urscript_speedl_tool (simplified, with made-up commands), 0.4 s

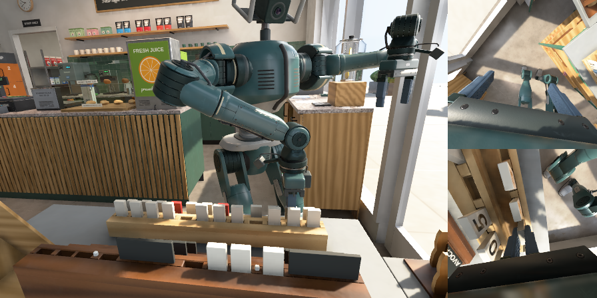R 162 361 561, 0 100 0, 16 0 99, 11. L 518 108 750, 0 100 0, -91 0 -42, 110. Base. Camera 414, -1 30 95, 100 5 0

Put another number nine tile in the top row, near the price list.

right: speedl(in_tool([0.030, -0.023, -0.177, 0.00, 0.00, 0.00]), a=5)
right: rq_move(255)
left: speedl(in_tool([0.000, 0.000, 0.000, 0.00, 0.00, 0.00]), a=5)
left: rq_move(0)
set_base([0.000, 0.000, 0.000])
